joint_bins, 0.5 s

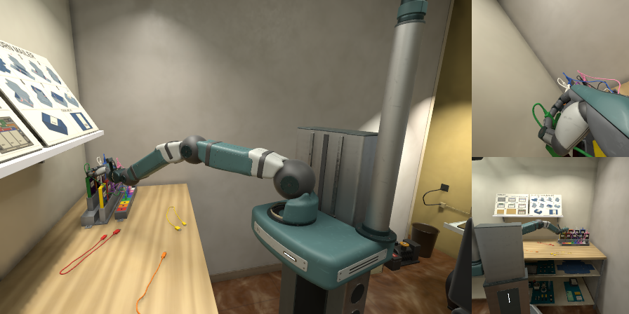R joints 55 75 45 -26 80, 597 -716 207, 94 -31 -16, -30 -95 9, 0, tips 21 37 105, 18 57 108, 6 45 62. Torso joints 650. Base. Camera 506 461 501, -48 -85 -20, -87 49 3

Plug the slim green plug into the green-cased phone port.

128 130 126 130 126 0 129 133 124 129 125 125 128 128 128 128 128 128 128
